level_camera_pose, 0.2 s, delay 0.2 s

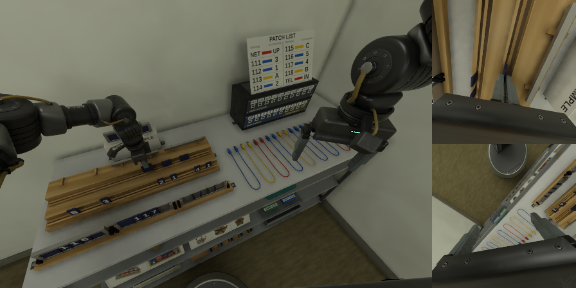R 244 303 235, 0 100 0, -97 0 24, 110. L -309 603 442, 0 100 0, -40 0 92, 4. Camera 708, 0 73 68, 100 0 0
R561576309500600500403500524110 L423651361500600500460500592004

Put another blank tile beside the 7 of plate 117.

L431643347500600500460500592000
